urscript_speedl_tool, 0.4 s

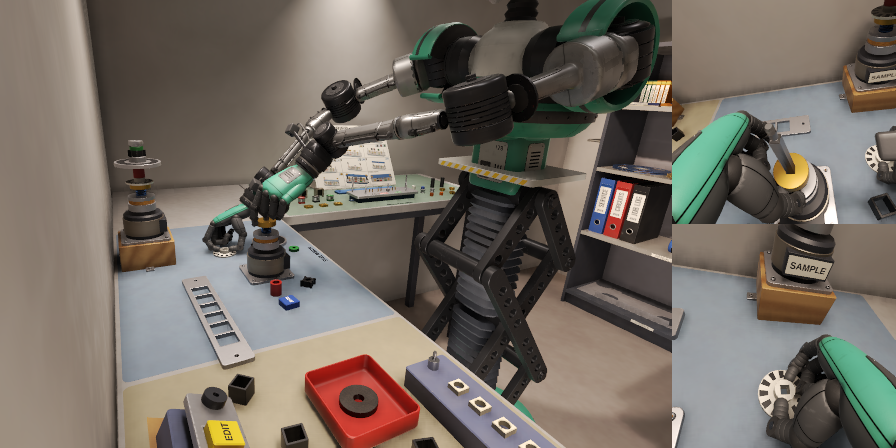R -268 408 961, 2 93 -36, -100 0 -5, 10, tips 17 29 106, 18 64 107, 6 44 72, -10 40 63, -21 39 57. L -140 273 856, -28 93 25, 66 0 75, 33, tips 15 -14 124, 15 -80 126, 6 -44 66, -10 -42 59, -22 -40 53. Base. Camera 408, 2 31 95, 100 -5 0

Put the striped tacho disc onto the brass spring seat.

speedl(in_tool([0.029, 0.000, -0.077, 0.00, 0.00, 0.00]), a=5) # right
rq_move(240) # right
set_thumb([0.001, -0.005, 0.003]) # right
set_index([-0.002, 0.005, 0.005]) # right
set_middle([0.000, 0.000, -0.010]) # right
set_ring([0.000, 0.000, -0.010]) # right
set_little([0.002, 0.003, -0.004]) # right
speedl(in_tool([-0.108, -0.054, -0.099, 0.00, 0.00, 0.00]), a=5) # left
rq_move(166) # left
set_thumb([0.000, 0.000, 0.000]) # left
set_index([0.000, 0.000, 0.000]) # left
set_middle([0.000, -0.002, 0.009]) # left
set_ring([0.000, 0.004, 0.012]) # left
set_little([-0.001, -0.001, 0.002]) # left
set_base([0.000, 0.000, 0.000])
